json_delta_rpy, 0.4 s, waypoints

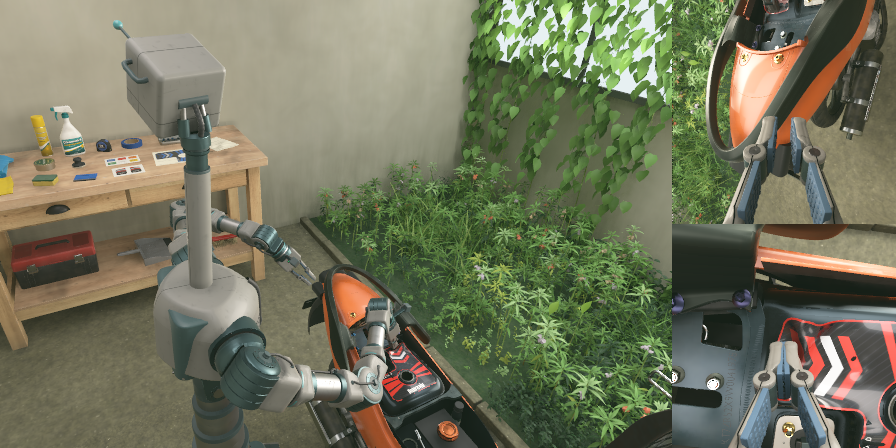R 624 17 172, 39 6 -92, 16 -99 1, 0. L 414 253 362, 58 -33 -75, -81 -13 -57, 13. Base. Camera -151 -883 1332, 43 74 -51, 87 -48 4

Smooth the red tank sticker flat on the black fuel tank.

{"right": {"position": {"x": -0.1, "y": 4.2, "z": 0.6}, "rotation": {"roll": 0.3, "pitch": -0.2, "yaw": -0.1}}, "left": {"position": {"x": -0.3, "y": 1.9, "z": 0.0}, "rotation": {"roll": -0.1, "pitch": -0.1, "yaw": 0.0}}, "base": {"forward": 0.2, "left": 0.4, "turn_left": 0.0}}
